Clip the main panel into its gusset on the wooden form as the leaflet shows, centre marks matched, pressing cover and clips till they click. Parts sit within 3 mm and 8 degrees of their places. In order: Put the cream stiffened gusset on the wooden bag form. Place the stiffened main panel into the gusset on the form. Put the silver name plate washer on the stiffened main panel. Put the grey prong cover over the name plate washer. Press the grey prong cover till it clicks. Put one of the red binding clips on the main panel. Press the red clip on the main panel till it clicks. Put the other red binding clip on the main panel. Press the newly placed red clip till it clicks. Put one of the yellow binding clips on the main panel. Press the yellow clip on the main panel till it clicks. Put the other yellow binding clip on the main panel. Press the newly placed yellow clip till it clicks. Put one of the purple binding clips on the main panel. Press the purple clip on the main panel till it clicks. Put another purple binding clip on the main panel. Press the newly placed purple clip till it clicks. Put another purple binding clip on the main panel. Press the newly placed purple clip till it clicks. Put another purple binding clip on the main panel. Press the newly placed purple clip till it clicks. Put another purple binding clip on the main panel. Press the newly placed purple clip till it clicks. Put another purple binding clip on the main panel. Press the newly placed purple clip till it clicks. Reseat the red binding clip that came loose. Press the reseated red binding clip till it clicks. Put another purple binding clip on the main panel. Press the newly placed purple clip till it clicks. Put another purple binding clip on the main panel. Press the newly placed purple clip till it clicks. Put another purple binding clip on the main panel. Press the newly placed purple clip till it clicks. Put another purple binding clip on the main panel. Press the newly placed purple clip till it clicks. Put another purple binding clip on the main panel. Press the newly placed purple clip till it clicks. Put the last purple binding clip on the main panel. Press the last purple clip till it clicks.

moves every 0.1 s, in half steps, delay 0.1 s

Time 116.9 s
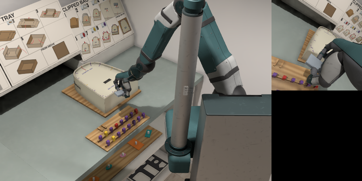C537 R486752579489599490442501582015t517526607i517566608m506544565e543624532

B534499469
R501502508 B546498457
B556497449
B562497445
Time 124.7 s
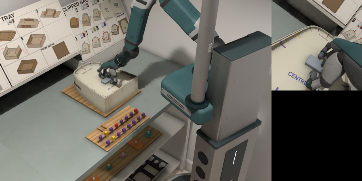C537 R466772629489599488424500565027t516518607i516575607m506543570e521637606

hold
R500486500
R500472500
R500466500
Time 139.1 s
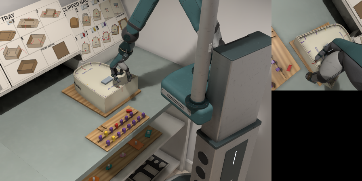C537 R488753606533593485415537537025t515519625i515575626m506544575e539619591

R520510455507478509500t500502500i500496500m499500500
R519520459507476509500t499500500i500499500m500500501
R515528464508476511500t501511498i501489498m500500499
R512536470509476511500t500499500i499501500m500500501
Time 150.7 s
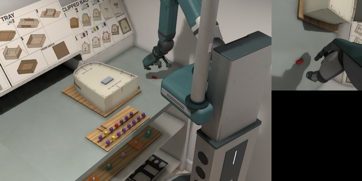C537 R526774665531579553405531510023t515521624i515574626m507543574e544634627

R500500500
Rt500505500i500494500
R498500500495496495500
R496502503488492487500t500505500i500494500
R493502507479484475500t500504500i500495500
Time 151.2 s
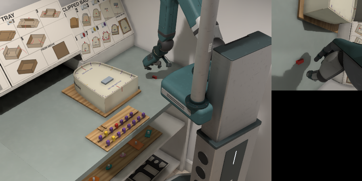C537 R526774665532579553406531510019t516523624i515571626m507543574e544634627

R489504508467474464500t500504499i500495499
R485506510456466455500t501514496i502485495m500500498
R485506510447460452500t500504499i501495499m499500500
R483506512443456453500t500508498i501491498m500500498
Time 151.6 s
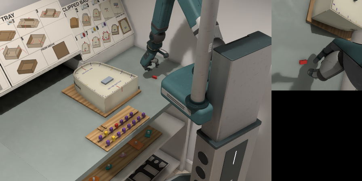C537 R525775666543580541416553485006t516531623i516561624m507543573e543634626

R483506512440456457500t499493502i499508502m500500502
R485508512436456460500t499494502
R487510512433458464500
R487512512429460469500i499503501
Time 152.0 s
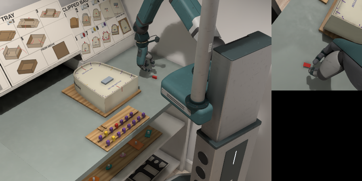C537 R522776668557579523447557438007t515531624i516562624m507543574e536648634

R487512510428462473500
R487514508435468478500
R489516506443476483500
R492522503466486490500
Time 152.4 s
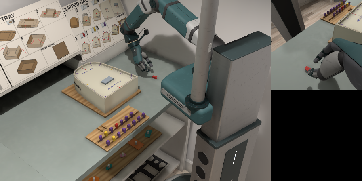C537 R520778670568573502476525406010t515529624i515565625m507543575e528675643

R494526499487496496500
R496518497
R498508498
R498502500
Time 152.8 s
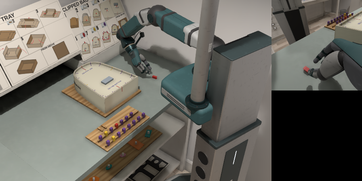C537 R519782670571570495483511402011t515529624i515565625m507543575e527690644

hold
R500500500500500500500
R500500500
R504506499
R512514496498500498500
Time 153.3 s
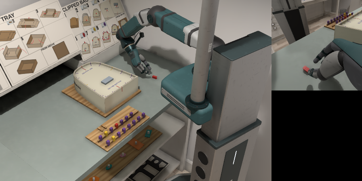C537 R519782670571570495483511402011t515529624i515565625m507543575e527690644

R518520496496502499500
R520524497496502499500
R518524498496502501500
R518524498
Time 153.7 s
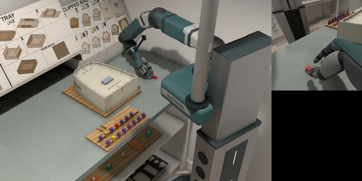C537 R523786669572569492481508402011t515529624i515565625m507543575e528693645

R514522498498500502500
R510516499
R504510499500500502500
hold
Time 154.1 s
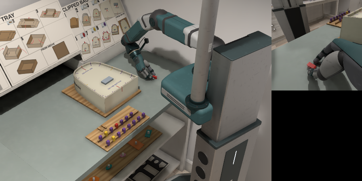C537 R525790669571570491481507402010t515529624i515564625m507543575e529696646

hold
R500506500t500506500i500496500
hold
Rt500506500i500495500
Rt500505500i500495500
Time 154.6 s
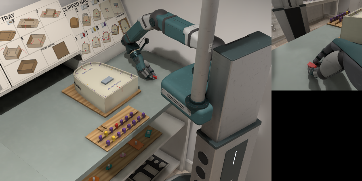C537 R525790669571570491481506402007t515531625i516563625m507543575e529696646

Rt500505500i500495500
Rt500502499i500498499
Rt501505498i501494498m500500498
Rt501507497i501492497m500500497
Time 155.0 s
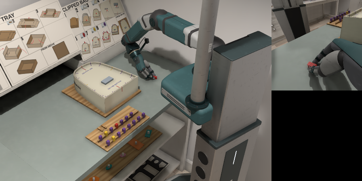C537 R525790669571570491481506402001t515535625i516560626m507543575e529696646

Rm500500497
R500496500t501507498m500500497
R500488500m500500497
R500478500t501506498m500500497
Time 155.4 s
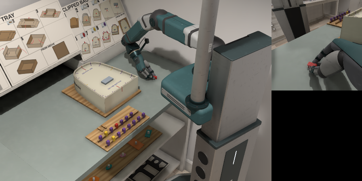C537 R525790669571570491481507402000t515536624i516559625m507543572e529696646

R498470500t500503499i500496499m500500497
R500472500504502499500m500500497
R500476500508504501500
R502486498521506505500m500501500
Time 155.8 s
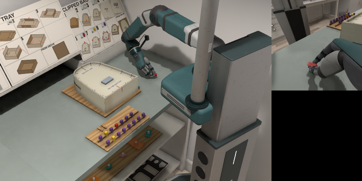C537 R525786669570571491481507402001t515536624i516559625m507544568e529690646

R501492496536512509500
R503494494550518514500
R505492493559524518500
R507492493566530524500t501505499i501494498
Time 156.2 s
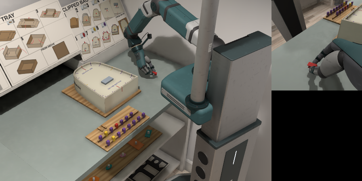C537 R525783668566575503472529409001t515536624i516559625m507544567e530673644

R507492495566534530500t501506499m500500499
R509494495565534534500t501507498i501493498m500500498
R509494495561536536500t501508498i501493498m500500497
R509496495560536539500m500500497
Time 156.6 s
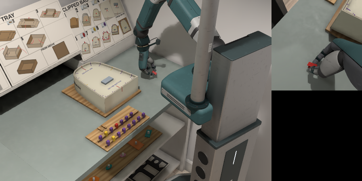C537 R525782667555580526445558440001t515536624i516559625m507545567e536649636

R507498495558536543500
R505500493557534547500m500500498
R503502492553534550500
R505502491549532552500
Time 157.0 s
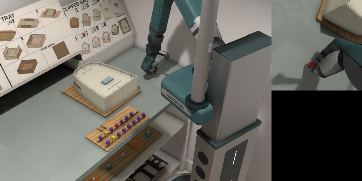C537 R527782667541579547417553482000t515536624i516559625m507545564e541639630

R505504493545528551500
R505506493538520543500
R503510496531514534500
R502516498519508520500
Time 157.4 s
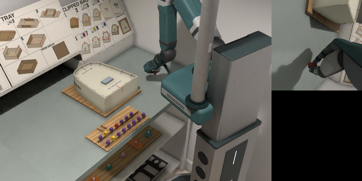C537 R527782666526573564403522513000t515536624i516559625m507545563e539646635

R500522500
R498518500502500502500t501506498i501493498
R500508500t501503499i501496499m500500501
Rm500500503
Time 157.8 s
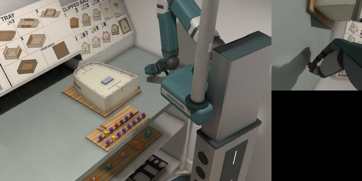C537 R527785666521570569402512518001t515536624i516559625m507545563e537654640

Rm500499504
R500502500
R500508500499502504500
R500512500499506508500
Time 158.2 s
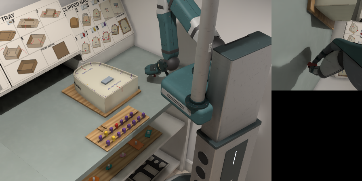C537 R527785666521569569402512518001t515536624i516559626m507544566e537655640

R500512500499506508500
R498512500
R500512500500502502500
R500510500
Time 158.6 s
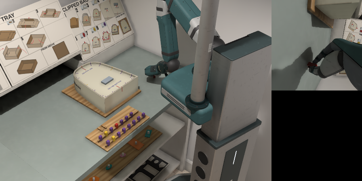C537 R527787666520571568403508521001t515536624i516559626m507544567e536658641

Rm499500501
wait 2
Rt500502499i500498499
Rt500501500i500500501m501500499
Rt500498500i500502500
Rt500496500i500504500
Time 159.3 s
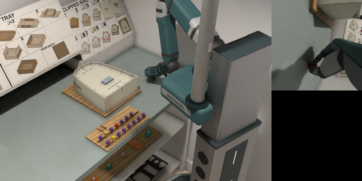C537 R527788666520571568403507522002t515535624i516560626m506544567e535660642

Rt500492500i499507499m500500502
Rm499499503
Ri499503500m499498504
Rm500499503
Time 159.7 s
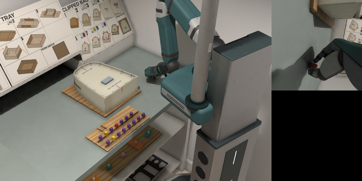C537 R527788666520571568403507522011t515529624i515566625m507543568e535660642

Rm500500502
Rm500500502
Rm500501502
hold
Rm500501501
Rm500501501
Rm500501501
R502500500
hold
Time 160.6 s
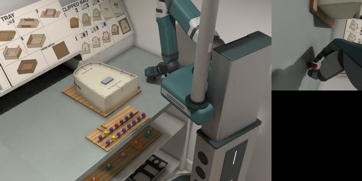C537 R527788666520571568403507522013t515527624i515567626m507543573e535660642

hold
hold
R498486498498500500500
R497472496496500499500
R496460497492502499500
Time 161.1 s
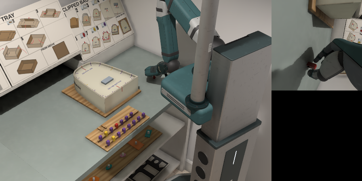C537 R527788666520571567403507522013t515527624i515567626m507544574e536659641

R496458499488506502500
R497466506475522511500
R500480516462538519500
R501486522451554523500
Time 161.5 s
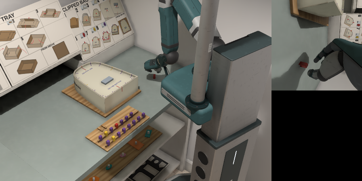C537 R526780666523581555405506531013t515527624i515567626m507544574e539647636

R503488524447562523500
R503490526447568523500
R505494526448572521500
R507496523452574518500
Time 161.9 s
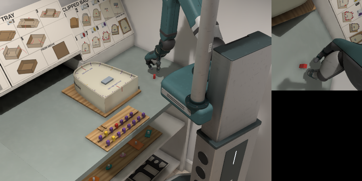C537 R527779668523596516423508563013t515527624i515567626m507544574e546638632

R511496521454576516500
R513498519457578512500
R512500517459578509500
R511500511465572507500
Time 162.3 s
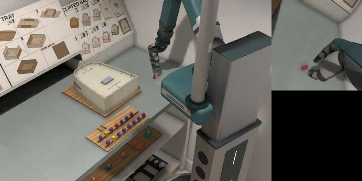C537 R528778671506595470470530590013t515527624i515567626m507544574e550637633

R511500507470564502500
R509500505478546501500
R506500503486530500500
hold
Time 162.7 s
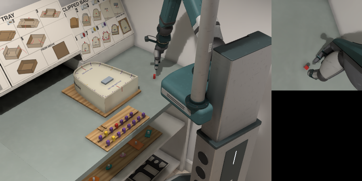C537 R529778672489588454503547588013t515527624i515567626m507544574e552638636

hold
R500500500500500500500
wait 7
Rt506482500i505490500m499498492
Ri505482494
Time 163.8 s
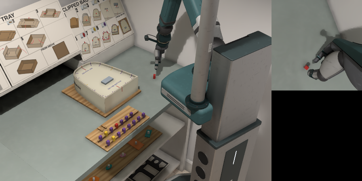C537 R529778672486587452509549587013t515527624i515567626m507544574e552639636

Ri504482494m499497492
Ri501486494
Ri500490493
hold
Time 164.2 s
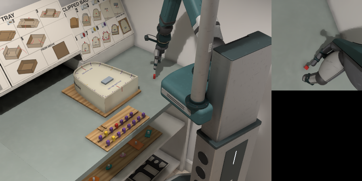C537 R529778672486587452509549587019t520510624i520547620m506541565e552639636

Ri500495495
Ri500497497
hold
hold
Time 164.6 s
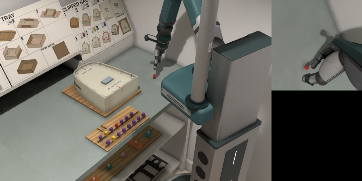C537 R529778672486587452509549587016t520509624i520539613m505540564e552639636

R500510498
R498524498500502500500
R498540498500504502500
R498546500500506502500
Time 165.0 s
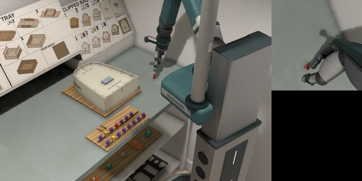C537 R529781672486587452510549587015t520509624i520538612m505540564e552640637

R500542500
R500534500
R500526500
R500522500
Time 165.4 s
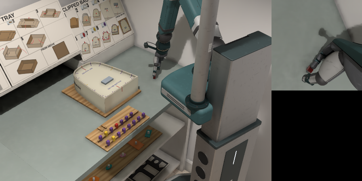C537 R529789671484587453511549586015t520509624i520538612m505540564e550647641

R500514500
hold
hold
hold
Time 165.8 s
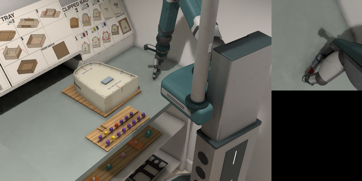C537 R529792672484587453511549586015t520509624i520538612m505540564e549649643

Rt499507500i500499498
hold
Rt500507500
Rt501506500i500499499
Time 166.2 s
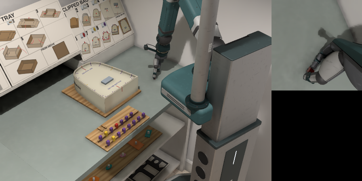C537 R529792672484587453511549586010t520514624i520537610m505540564e549649643

Rt501504500i500498498
Rt502504500
Ri500496497
Ri500496497
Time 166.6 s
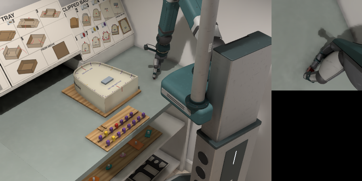C537 R529792672484587453511549586008t521515625i520537610m505540564e549649643

Rt502504501
hold
hold
hold
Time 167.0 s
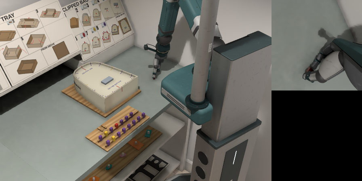C537 R529792672484587453511549586009t522515626i520536609m505540564e549649643

R500502500
R500506500
R500508500
R500508500
hold
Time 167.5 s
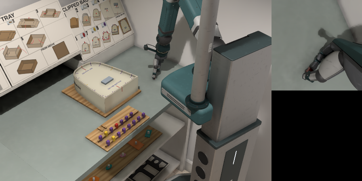C537 R529792672484587453511549586009t522514626i520535608m505540564e549650643

R502506498
hold
hold
R502496500
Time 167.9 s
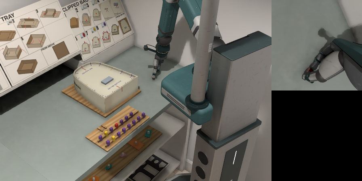C537 R529792672484587453511549586009t522513626i520534607m505540564e549650643

R502490500
R500480500
R500474500
R500472500
